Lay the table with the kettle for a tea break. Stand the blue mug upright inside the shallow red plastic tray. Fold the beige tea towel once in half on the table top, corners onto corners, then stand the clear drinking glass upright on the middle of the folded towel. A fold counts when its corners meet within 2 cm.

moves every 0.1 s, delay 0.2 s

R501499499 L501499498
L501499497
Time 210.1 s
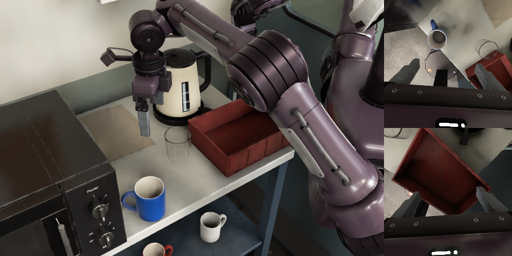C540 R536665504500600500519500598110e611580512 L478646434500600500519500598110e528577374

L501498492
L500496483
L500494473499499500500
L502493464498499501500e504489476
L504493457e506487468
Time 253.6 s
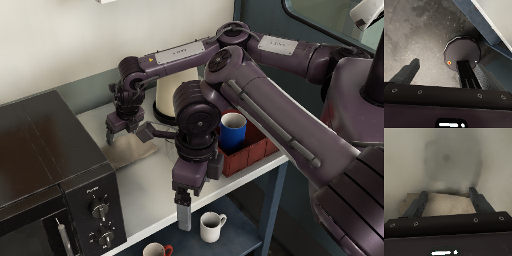C540 R444716498475594524575503566081e531630498 L503647374501600500532500595110e544573310

hold
hold
R502503500500500500500
R501504500500500499512
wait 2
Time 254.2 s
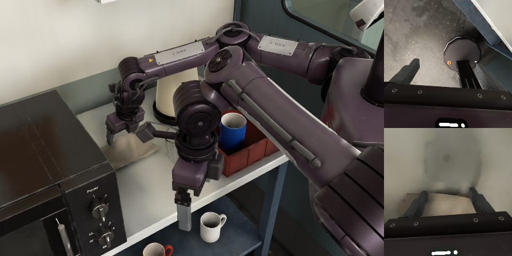C540 R444716498476594525575502566081e530630497 L503647374500600500532500595110e544573310

R502503500
R502503500499500501512
hold
hold
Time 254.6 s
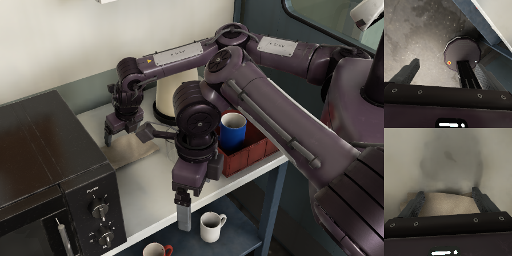C540 R444716498477594525575501566100e530631496 L503647373501600500532500595110e544573310

hold
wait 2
R503492500499500499500
R505480497498499498500
R508473489495496495500
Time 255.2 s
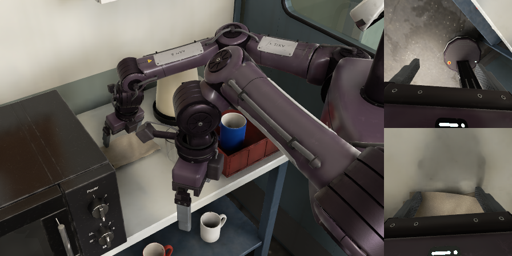C540 R444716498477594525575501566105e530631496 L503647373501600500532500595110e544573310

R513473482492493491500
R514474478491492489500e492484483
R513478479491492489500e491483479
R510483483492494492500e492487481
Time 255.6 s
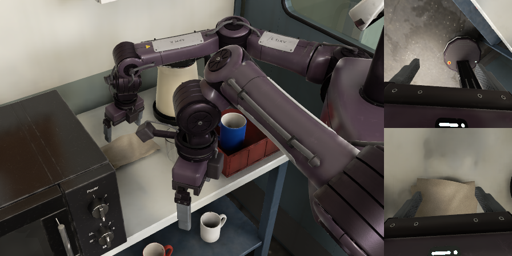C540 R448705492485598515569500572105e530626496 L503647374500600500532500595110e544573310

R508489489495496495500
R505494495498498497500
R504498499499499499500
hold
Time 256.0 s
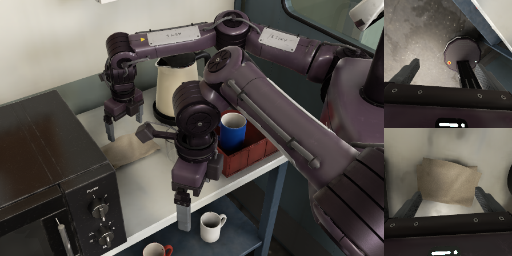C540 R451698486495600504563500578105e528619491 L503647373501600500532500595110e544573310

R502499500
hold
hold
hold
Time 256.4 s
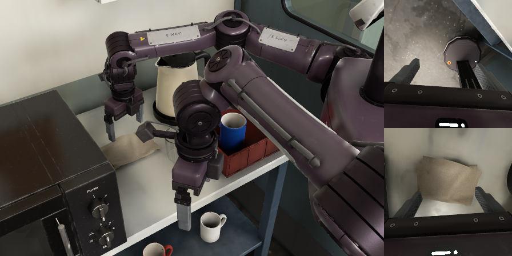C540 R451698486495600504563500578105e528619490 L503647374501600500532500595110e544573310

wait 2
R502499501500497500500
R503499501500492499500
R504499502500488499500e499493495
R505499503500485499500e500492497
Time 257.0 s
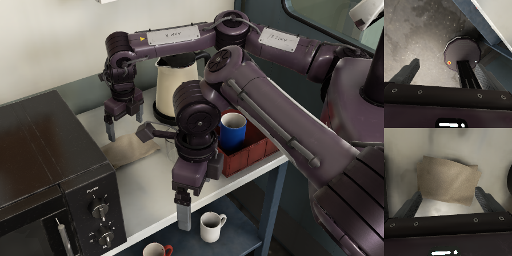C540 R451698486495600504561500579105e528619490 L503647374501600500532500595110e544573310

R506498503500484498500e500493496
R506498503499484498500e499494495
R505499503499484499500
R506499503500484499500
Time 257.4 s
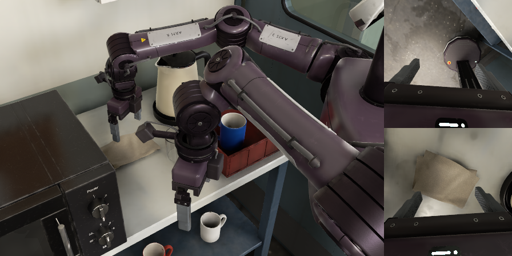C540 R452698487497600503543499590105e528615490 L503647374501600500532500595110e544573310

R506499503500483499500
R505499503499483499500
R505499504499484499500
R505498503500486499500
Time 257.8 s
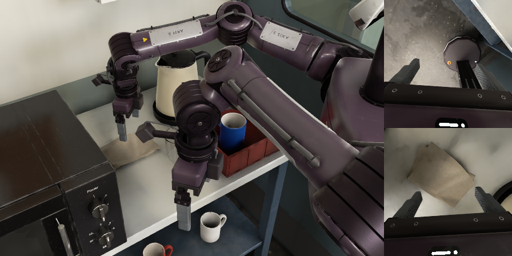C540 R454698488498600501518499598105e529613491 L503647374501600500532500595110e544573310

R505498502500489499500
R504499501500493499500
R502500500500497500500
R502500499500499500500
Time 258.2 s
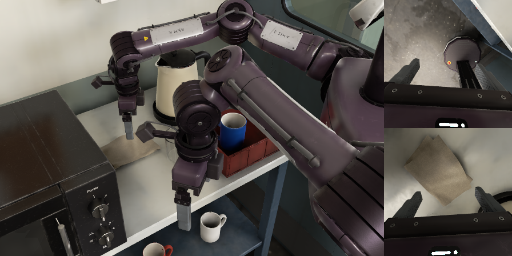C540 R456697490500600500495500600105e529612491 L503647374501600500532500595110e544573310

hold
hold
R499503501499496501492
R495507502499492502476
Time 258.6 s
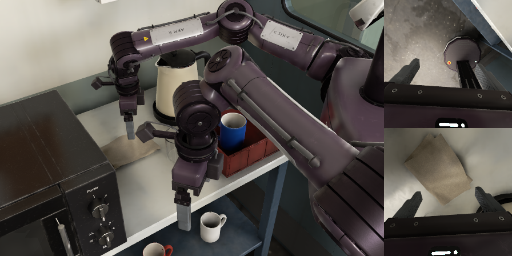C540 R456697490500600500493500600105e529612491 L503647374501600500532500595110e544573310

R492511503500488503500
R490514504500485504460
R489516504499484504500
R489516504499483504460
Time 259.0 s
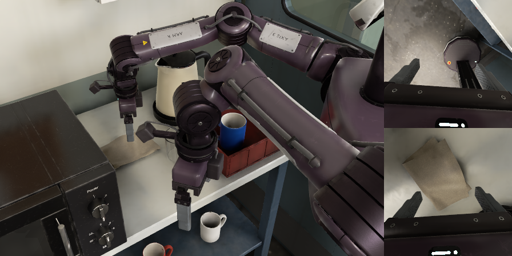C540 R452701491497600499478500598098e529614490 L503647374500600500532500595110e544573310

R489515503500483504473e493519491
R490513503500485504481e493521491
R493510503500489503500
R496507502500493502500
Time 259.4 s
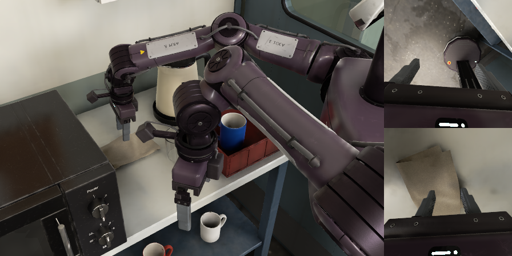C540 R447709493492600497454499589044e527620488 L503647374501600500532500595110e544573310

R500503501501496502500
R502500500
hold
hold
